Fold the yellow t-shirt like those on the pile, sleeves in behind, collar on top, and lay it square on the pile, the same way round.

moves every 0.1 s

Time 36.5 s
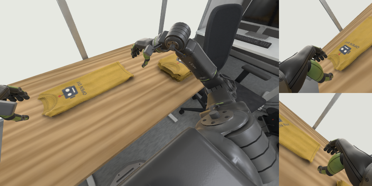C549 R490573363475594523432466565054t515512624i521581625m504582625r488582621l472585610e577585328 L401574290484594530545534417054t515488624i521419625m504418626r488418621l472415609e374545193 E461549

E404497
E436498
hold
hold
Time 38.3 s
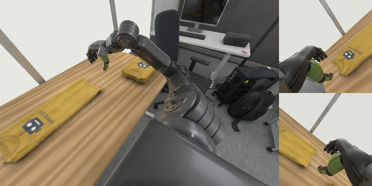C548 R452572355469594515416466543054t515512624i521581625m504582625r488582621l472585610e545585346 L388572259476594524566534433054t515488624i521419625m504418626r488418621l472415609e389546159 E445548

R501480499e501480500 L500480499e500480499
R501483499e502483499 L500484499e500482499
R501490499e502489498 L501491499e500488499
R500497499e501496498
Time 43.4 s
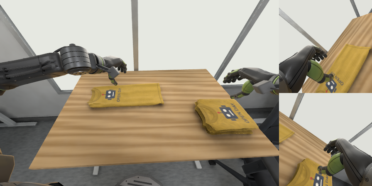C545 R591575327500594534500466594054t515512624i521581625m504582625r488582621l472585610e626587239 L476576351511595529455531416060t515491624i521416625m504415626r488415621l473413609e387548292 E508545

L497507525500513503500
L497508524500514503500
L498508524500514503500
L498510523500513503500
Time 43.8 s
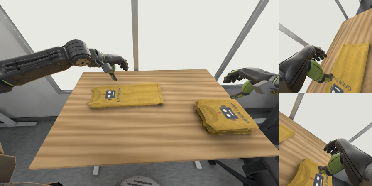C545 R591575327500594534500466594054t515512624i521581625m504582625r488582621l472585610e626587239 L475580360512596526439528426060t515491624i521416625m504415626r488415621l473413609e388550294 E508545

L498511521500513504500e508499508
L498512520500514504500e509501509
L499511520500514503500
L499513519500513503500
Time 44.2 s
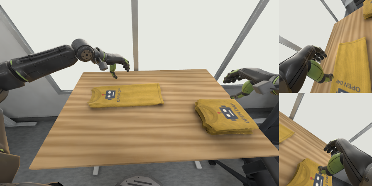C545 R591575327500594534500466594054t515512624i521581625m504582625r488582621l472585610e626587239 L475586371512597522423524441060t515491624i521416625m504415626r488415621l473413609e392551298 E508545

L499514517500513504500
L500514516500514505500
L500515516500513505500
L501518515499513505500
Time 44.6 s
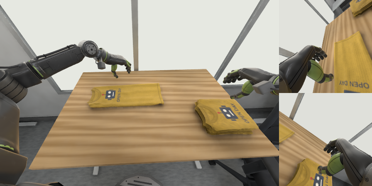C545 R591575327500594534500466594054t515512624i521581625m504582625r488582621l472585610e626587239 L475592378511597520412519456060t515491624i521416625m504415626r488415621l473413609e400555304 E508545

L502521513499513506500
L503523513499513506500
L503526512499513506500
L503527511500513505500
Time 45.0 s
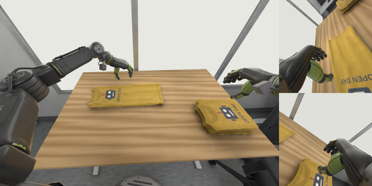C545 R591575327500594534500466594054t515512624i521581625m504582625r488582621l472585610e626587239 L476602384506599516404510473060t515491624i521416625m504415626r488415621l473413609e411560310 E508545

L503526510500512505500
L503523508500510505500
L503519506500508504500
L501513503500505503500
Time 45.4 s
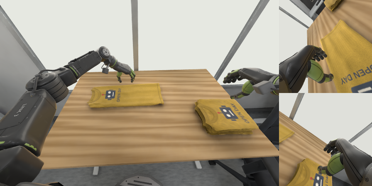C545 R591575327500594534500466594054t515512624i521581625m504582625r488582621l472585610e625587239 L478614389501599514400502491060t515491624i521416625m504415626r488415621l473413609e423565314 E508545

L500507501500503502500
L500502500
hold
hold
hold
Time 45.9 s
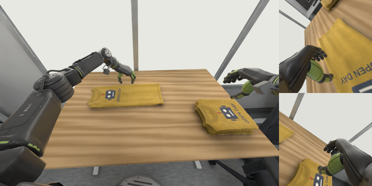C545 R591575327500594534500466594054t515512624i521581625m504582625r488582621l472585610e625587239 L478616389500599514400501494060t515491624i521416625m504415626r488415621l473413609e426565315 E508545

L499499499
hold
L498498498
hold
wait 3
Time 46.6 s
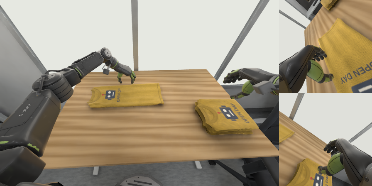C545 R591575327500594534500466594054t515512624i521581625m504582625r488582621l472585610e625587239 L478616389500599514400501494060t515491624i521416625m504415626r488415621l473413609e425565315 E508545

R498499499500500501500
R497499500500501503500
R495500501499502505500
R493500502499502507500e500500503
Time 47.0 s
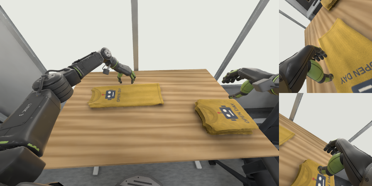C545 R590576327496594534503466594054t515512624i521581625m504582625r488582621l472585610e625587240 L478616389500599514400501494060t515491624i521416625m504415626r488415621l473413609e425565315 E508545

R491501503498502510500e500499504
R490501503498503512500e499500505 Le503497501
R487500504497504513500e498501507
R485500505497505515500e497500508
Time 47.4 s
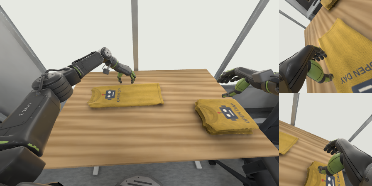C545 R584576329479593531514472595054t515512624i521581625m504582625r488582621l472585610e625587241 L478616389500599514400500494060t515491624i521416625m504415626r488415621l473413609e425565315 E508545

R484500505496506517500e497501509
R483500505495506519500e497501509
R481500506494507521500e497500510
R480499507493508522500e497500511
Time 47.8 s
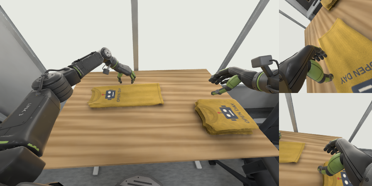C545 R577576331458587527528484595054t515512624i521581625m504582625r488582621l472585610e624587245 L478616389500599514400501494060t515491624i521416625m504415626r488415621l473413609e425565315 E508545

R480499507492508523500e496500511
R479498508491509524500e496499512
R477497509489510525500e495498514
R476497508487511525500e495498515
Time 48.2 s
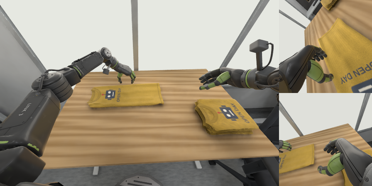C545 R567576335433570523542511590054t515512624i521581625m504582625r488582621l472585610e622586250 L478616389500599514400500494060t515491624i521416625m504415626r488415621l473413609e425565315 E508545

R477497509486512525500e495497515
R476497509484512526500e495497515 L500499499
R477497509483513526500e494496515
R477497509481514526500e494495516
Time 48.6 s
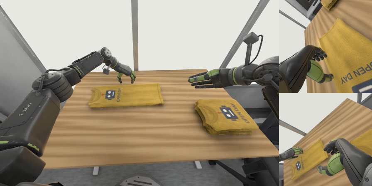C545 R555574340412542524545553572054t515512624i521581625m504582625r488582621l472585610e620585257 L478616389500599514400501494060t515491624i521416625m504415626r488415621l473413609e425565315 E508545

R477497509480515525500e494494516
R477498509478516524500e493493517
R477499509476516523500e493492517
R478501509475517522500e492493517
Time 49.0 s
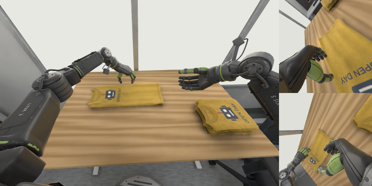C545 R545573345408519535532587537054t515512624i521581625m504582625r488582621l472585610e617582264 L478616389500599514400501494060t515491624i521416625m504415626r488415621l473413609e426565315 E508545

R479501508474518521500e492491517
R480502507473518520500e493488516
R481503506472519518500e492489516
R482504506472519516500e491489516
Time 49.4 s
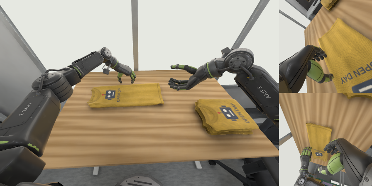C545 R536574349416512554509599491054t515512624i521581625m504582625r488582621l472585610e614578270 L478616389500599514400501494060t515491624i521416625m504415626r488415621l473413609e425565315 E508545

R482505505471520515500e491488516
R484506503471521514500e491487515
R485507501470521512500e491487514
R486507500471521510500e491484514
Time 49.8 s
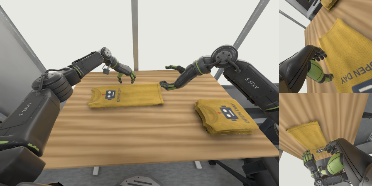C545 R530578351432525569481585451054t515512624i521581625m504582625r488582621l472585610e610572277 L478616389500599514400501494060t515491624i521416625m504415626r488415621l473413609e426565315 E508545

R487507499471521509500e491485513
R488506497471522508500e491485512
R489506497472522506500e491485511
R490506496473522505500e490486511
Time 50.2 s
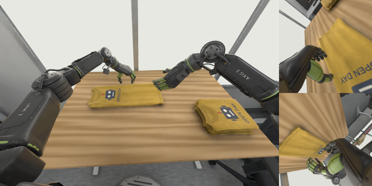C545 R526582351452550572453556431054t515512624i521581625m504582625r488582621l472585610e607565282 L478616389500599514400501494060t515491624i521416625m504415626r488415621l473413609e426565315 E508545

R491505495474522504500e491486509
R493504495475522503500e492485508
R494503495476522503500e492483508
R494502494477521502500e492486507
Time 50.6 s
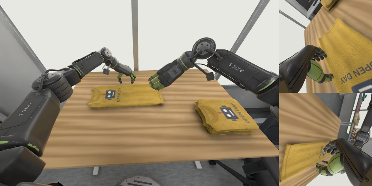C545 R524585349472574561429527435054t515512624i521581625m504582625r488582621l472585610e603558285 L478616389500599514400501494060t515491624i521416625m504415626r488415621l473413609e426565315 E508545

R494500495479521501500e491487507 Le503500501
R495500495480520501500e492487506 Le503501501
R496499495482519501500e494488504
R497498496483519500500e493487504
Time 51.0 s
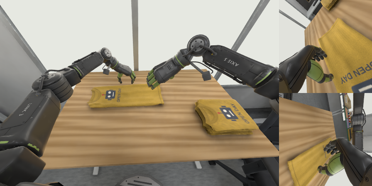C545 R522586346487589543412509454054t515512624i521581625m504582625r488582621l472585610e600553288 L478616389500599514400501494060t515491624i521416625m504415626r488415621l473413609e426565315 E508545

R497499496484517500500e493490504
R497499496486516500500e493491504
R497497497488515500500e494489503
R498497497489513499500
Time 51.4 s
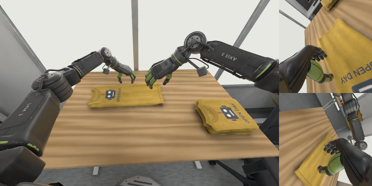C545 R521586345496597525403502475054t515512624i521581625m504582625r488582621l472585610e598547289 L478616389500599514400501494060t515491624i521416625m504415626r488415621l473413609e426565315 E508545

R498496498490512500500
R498497498492511500500
R499498498494509500500
R499498498495507500500
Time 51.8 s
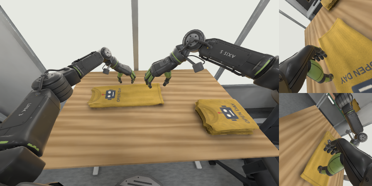C545 R520585344499599514400500490054t515512624i521581625m504582625r488582621l472585610e596545289 L478616389500599514400501494060t515491624i521416625m504415626r488415621l473413609e426565315 E508545

R499498499496505500500
R500498499497503500500e497495501
hold
hold
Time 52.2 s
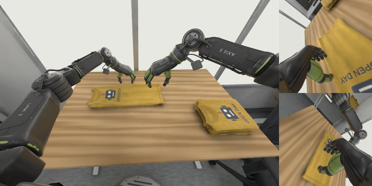C545 R520585344500599510400500494054t515512624i521581625m504582625r488582621l472585610e596543289 L478616389500599514400501494060t515491624i521416625m504415626r488415621l473413609e426565315 E508545

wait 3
R501499498
hold
hold
R497499500t500497500i500503500m500502500r500502500l500502500
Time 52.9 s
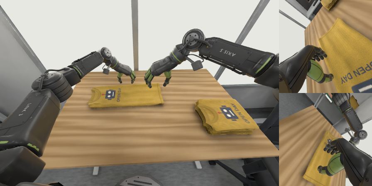C545 R520585344500599510400500494055t515512624i521581625m504582625r488583621l472585610e596543289 L478616389500599514400501494060t515491624i521416625m504415626r488415621l473413609e426565315 E508545

R493501501 L500499499
R486504503r500502500 L500500499
R479507505 L500501498
R473511507500501499500 L500501498
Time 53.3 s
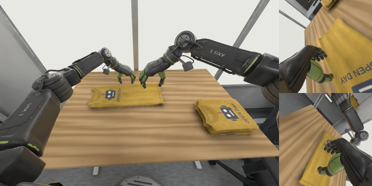C545 R513587346500600510400500494059t515509624i521584625m504584625r488585621l472587609e591544292 L478616389500599514400501494060t515491624i521416625m504415626r488415621l473413609e426565315 E508545

R468515508 L500501499
R467518508501500500500 L500501499
R469519507 L501502498
R471521506 L501502498
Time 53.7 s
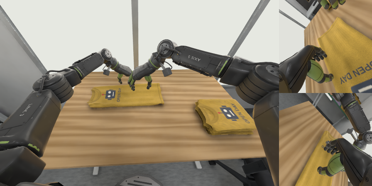C545 R499596350500599510400501494059t515509624i521584625m504584625r488585621l472587609e579547298 L478618389500599514400501494060t515491624i521416625m504415626r488415621l473413609e426566314 E508545

R472522506 L501501498
R474524506 L501501498
R477525506 L501501498
R479527504 L501501498
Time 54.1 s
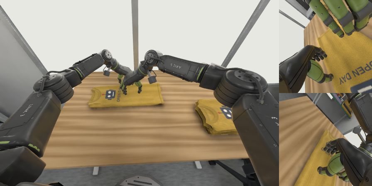C545 R488607353500599510400501494059t515509624i521584625m504584625r488585621l472587609e568553301 L478619389500599514400501494060t515491624i521416625m504415626r488415621l473413609e426566314 E508545

R481528503 L501501499
R485525502 L501501499
R490521502 L501500498
R494515501 L501500498
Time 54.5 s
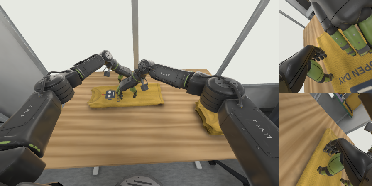C545 R482618354500599510400501494059t515509624i521584625m504584625r488585621l472587609e560560302 L478620389500599514400501494060t515491624i521416625m504415626r488415621l473413609e426567314 E508545

R497508500
R499503499
hold
hold
hold
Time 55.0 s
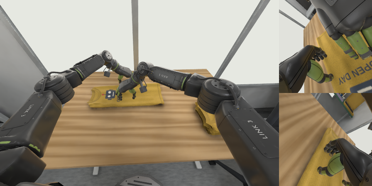C545 R481620354500599510400501494059t515509624i521584625m504584625r488585621l472587609e558562302 L478620389500599514400501494060t515491624i521416625m504415626r488415621l473413609e427567314 E508545

hold
R501498499
R502498499 L502498498
hold
R501498499 L502498498
hold
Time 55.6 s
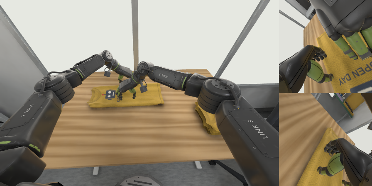C545 R481620355500599510400501494059t515509624i521584625m504584625r488585621l472587609e558561302 L479620388500599514400501494060t515491624i521416625m504415626r488415621l473413609e426567314 E508545

hold
R501503498 L500503498
R501507498 L500507498
R501510499 L500509499
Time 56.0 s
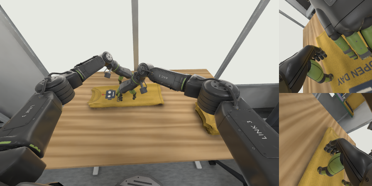C545 R481621354500599510400501494059t515509624i521584625m504584625r488585621l472587609e558562302 L479621388500599514400501494060t515491624i521416625m504415626r488415621l473413609e427568314 E508545

R500509499 L501508499
R500509498 L501509498
R500509498 L501509498e506502502
R501509499 L500508499
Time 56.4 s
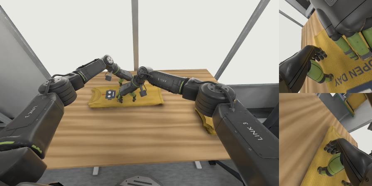C545 R481627354500599510400501494059t515509624i521584625m504584625r488585621l472587609e557565302 L479627389500599514400501494060t515491624i521416625m504415626r488415621l473413609e428570314 E508545

R501509499 L500507499500500500500
R501509499 L501509498
R500508499 L501508498
R501504499 L500504498
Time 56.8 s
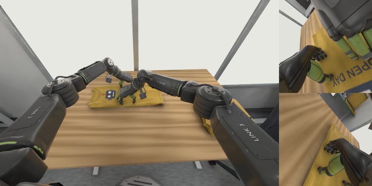C545 R480631355500599510400501494059t515509624i521584625m504584625r488585621l472587609e556568301 L479630389500599514400501494060t515491624i521416625m504415626r488415621l473413609e429571314 E508545

R501501498 L500502498
hold
Rm500501500
Lt501500500
Lm501500499
Ri500501500
Rt500503500i500498500m500498500r500498500l500499500 Lt500497500i500503501m500503500r500502500l500503500
